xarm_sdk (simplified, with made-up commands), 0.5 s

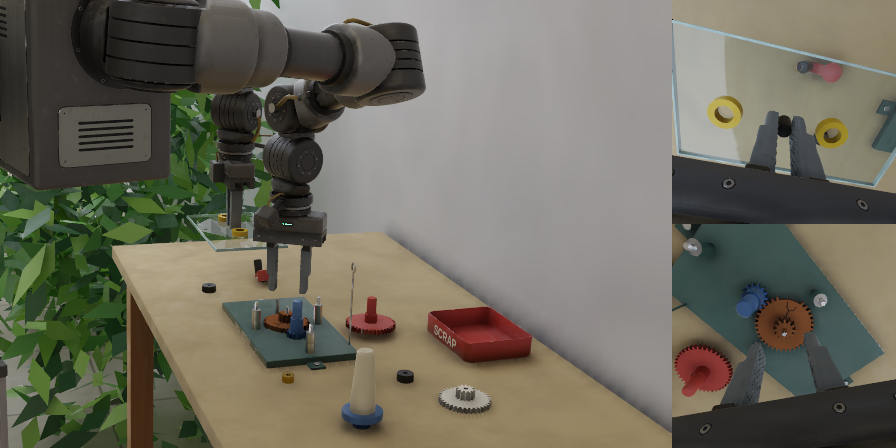R 434 13 84, 0 0 -100, -72 70 0, 40. L 499 313 109, 0 0 -100, -25 -97 0, 13. Base. Camera -437 -1348 627, 56 79 -26, 82 -56 5
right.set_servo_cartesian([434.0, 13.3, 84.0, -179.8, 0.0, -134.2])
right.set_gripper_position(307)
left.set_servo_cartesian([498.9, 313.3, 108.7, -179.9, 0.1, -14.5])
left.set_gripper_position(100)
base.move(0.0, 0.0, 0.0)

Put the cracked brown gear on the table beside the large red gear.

right.set_servo_cartesian([433.4, 13.5, 37.4, -179.8, 0.0, -134.1])
right.set_gripper_position(312)
left.set_servo_cartesian([498.8, 312.8, 109.4, -180.0, 0.0, -14.5])
left.set_gripper_position(1)
base.move(-0.1, 0.0, 0.0)
